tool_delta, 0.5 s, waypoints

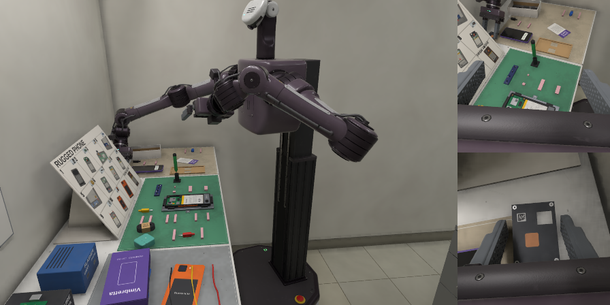R -514 547 1248, 3 76 -65, -100 4 -1, 60. L -86 213 930, -43 45 78, 90 13 42, 110. Base. Camera 562, 0 34 94, 100 0 0

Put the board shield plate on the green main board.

R501498500500500500500 L500500500500500500500 B500500500
